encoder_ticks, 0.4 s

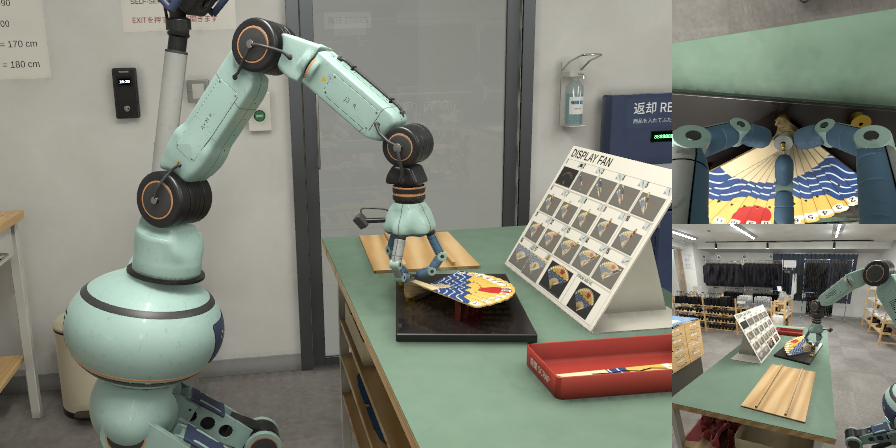R joints 33 21 97 8 52 -90, 407 -269 59, 0 0 -100, 61 79 0, 24, tips 0 -22 132, 17 9 131, -16 10 131. Torso joints 164. Base. Camera 115 -1495 452, 12 97 -22, 99 -13 -3
2424,2288,3157,2137,2642,1028,24,0,-22,132,17,9,131,-16,10,131,164,0,0,2048

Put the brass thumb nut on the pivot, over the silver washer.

2424,2288,3156,2137,2642,1028,37,0,-27,133,22,12,132,-22,13,132,163,0,0,2048
